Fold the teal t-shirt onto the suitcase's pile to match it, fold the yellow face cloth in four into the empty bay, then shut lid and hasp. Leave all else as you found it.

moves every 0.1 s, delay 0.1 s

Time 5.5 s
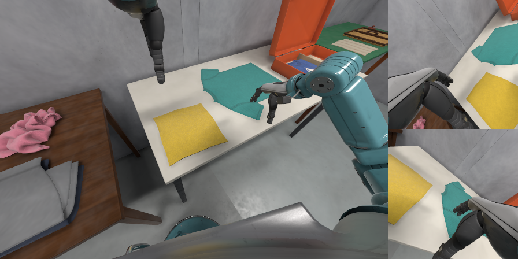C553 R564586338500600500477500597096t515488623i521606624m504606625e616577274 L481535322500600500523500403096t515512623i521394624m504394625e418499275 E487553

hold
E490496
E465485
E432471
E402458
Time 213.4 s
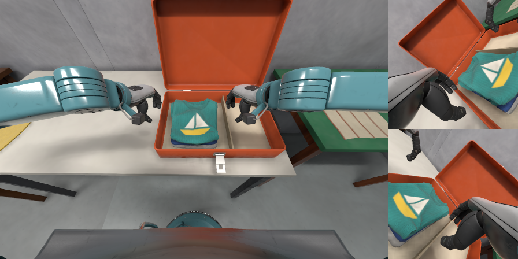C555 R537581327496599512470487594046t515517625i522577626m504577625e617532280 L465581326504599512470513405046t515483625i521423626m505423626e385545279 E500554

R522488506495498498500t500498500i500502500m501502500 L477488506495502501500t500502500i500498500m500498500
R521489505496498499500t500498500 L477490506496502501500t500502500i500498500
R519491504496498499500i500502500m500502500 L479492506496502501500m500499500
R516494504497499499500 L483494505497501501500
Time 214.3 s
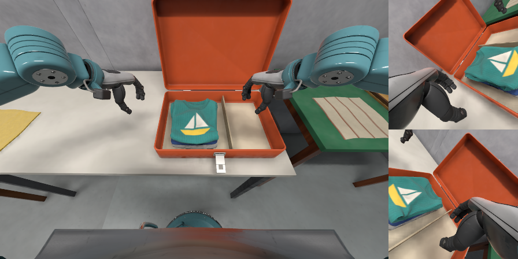C555 R549575330498600504466496594051t515514625i522580626m504580625e623529271 L452574330502600504466504406051t515486625i521420626m504420626e378540271 E500554

B500505500
B500510500
B500515500
B499520500
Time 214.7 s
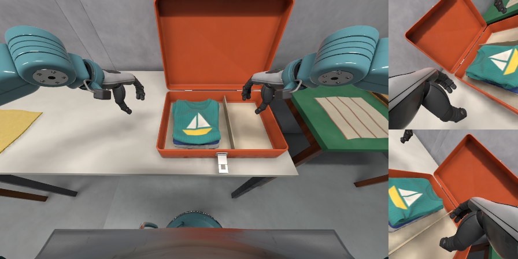C555 R549575330498600504466496594051t515514625i522580626m504580625e624529271 L452574330502600504466504406051t515486625i521420626m504420626e379540271 E500554

B499525500
L499500499 B499530500
B499534500
B499539499
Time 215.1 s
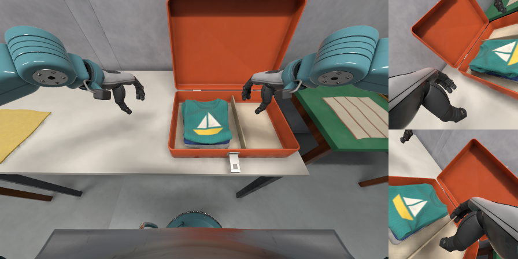C555 R549575330498600504466496594051t515514625i522580626m504580625e625529271 L452575330502600504466504406051t515486625i521420626m504420626e380540271 E500554

B499543499
B499547500
B499551500
B498555500
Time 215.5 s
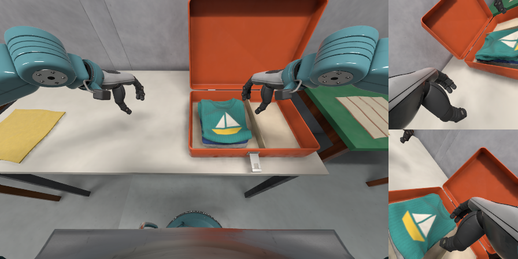C555 R549575330498600504466496594051t515514625i522580626m504580625e626529271 L451575330502600504466504406051t515486625i521420626m504420626e381540271 E500554

B498558500
B498561500
B498563499
B498566499
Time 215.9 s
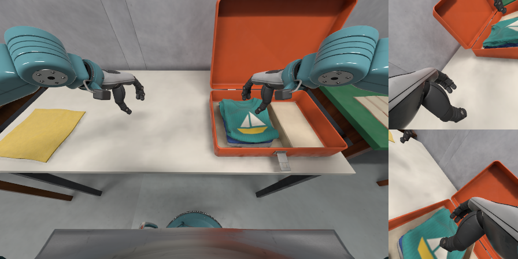C555 R549575330498600504466496594051t515514625i522580626m504580625e623529271 L452575330502600504466504406051t515486625i521420626m504420626e378540271 E500554

B498568499
B498570500
B498571500
B498572500
